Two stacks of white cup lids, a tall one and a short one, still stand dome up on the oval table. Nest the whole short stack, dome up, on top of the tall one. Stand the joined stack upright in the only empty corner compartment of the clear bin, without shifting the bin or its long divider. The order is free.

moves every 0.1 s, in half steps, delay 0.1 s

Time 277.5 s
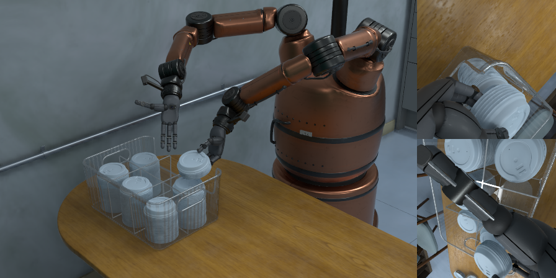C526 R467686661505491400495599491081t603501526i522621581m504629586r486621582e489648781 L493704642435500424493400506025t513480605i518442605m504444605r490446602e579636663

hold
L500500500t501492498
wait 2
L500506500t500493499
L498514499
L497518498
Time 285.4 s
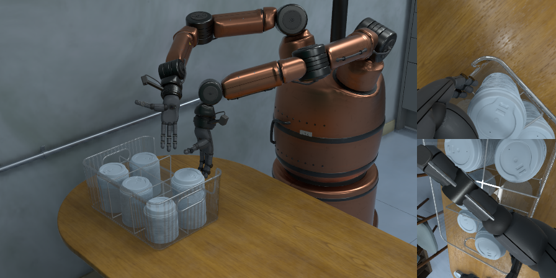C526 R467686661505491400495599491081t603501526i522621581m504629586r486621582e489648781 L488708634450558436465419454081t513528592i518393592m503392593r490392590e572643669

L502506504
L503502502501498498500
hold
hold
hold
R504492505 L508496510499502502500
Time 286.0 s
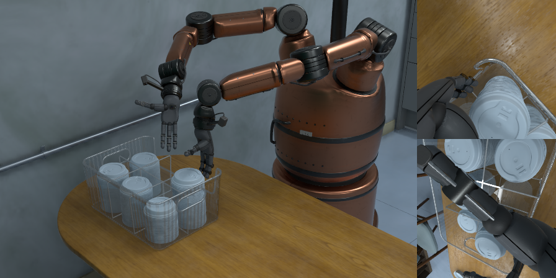C526 R467686661505491400495599491081t603501526i522621581m504629586r486621582e489648781 L489709635452562437462421451081t513528592i518393592m503392593r490392590e571644670

R508482513 L517492521496502502500
R514470522 L531486536492500504500
R516464526 L539480549490500508500
R518462527 L550470554486500512500
R518464527 L555458558481502516500
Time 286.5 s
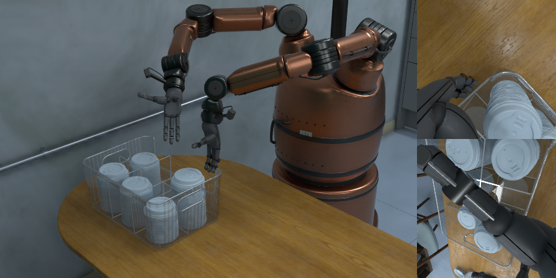C526 R470680665505491400495599491081t603501526i522621581m504629586r486621582e489642785 L494706642449556434465417456081t513528592i518393592m503392593r490392590e579636663

R519462528 L558450560477502518500e548428487
R518464527 L558448560475500519500e539436496
R514470522 L556448556477498518500
R509478516 L548454550481500516500
R504490508 L535466537485500511500
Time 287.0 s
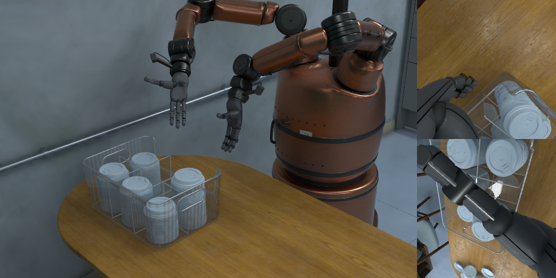C526 R475671672505492400495600491081t603501526i522621581m504629586r486621582e490631793 L509692657441531425481405476081t513528592i518393592m503392593r490392590e591617661

L521478522490500508500
L510490510
R500498500
hold
hold
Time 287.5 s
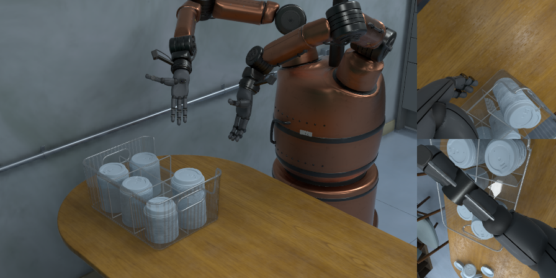C526 R475669673505492400495599491081t603501526i522621581m504629586r486621582e490630794 L515686663439521423487402483081t513528592i518393592m503392593r490392590e593612662

hold
hold
R500498500
hold
hold
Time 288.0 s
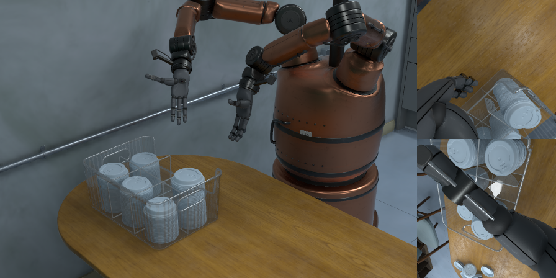C526 R475669673505492400495599491081t603501526i522621581m504629586r486621582e490630794 L515686663439521423487402483081t513528592i518393592m503392593r490392590e593612662

hold
hold
hold
hold
hold
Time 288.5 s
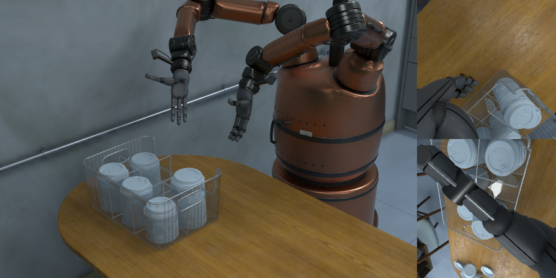C526 R475669673505492400495599491081t603501526i522621581m504629586r486621582e490630794 L515686663439521423487402483081t513528592i518393592m503392593r490392590e593612662

done
